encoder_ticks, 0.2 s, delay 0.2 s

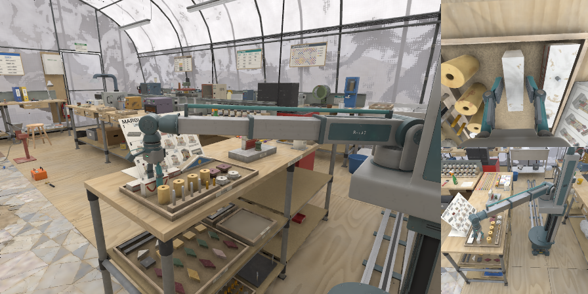R joints -42 92 229 234 0 -92 131, 740 613 917, 0 0 -100, 100 1 0, 44. Torso joints 621. Base. Camera -16 1086 1294, 64 -72 -27, -75 -66 0
1575,3095,229,234,2048,1003,3536,44,621,0,0,2048

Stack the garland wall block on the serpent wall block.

1575,3095,229,234,2048,1003,3536,20,621,0,0,2048
